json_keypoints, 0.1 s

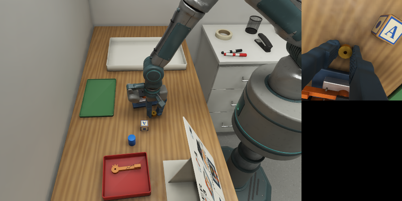R 516 233 16, 1 1 -100, 79 61 1, 25. Base. Camera 282 788 736, 27 -63 -73, -91 -42 3
{"arm": {"points": [514.8, 232.3, 135.7, 498.1, 219.5, 15.5, 533.5, 246.5, 15.9]}, "base": [0.0, 0.0, 0.000]}

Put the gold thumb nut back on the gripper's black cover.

{"arm": {"points": [515.0, 232.7, 137.8, 502.6, 223.0, 17.6, 529.5, 243.6, 18.0]}}
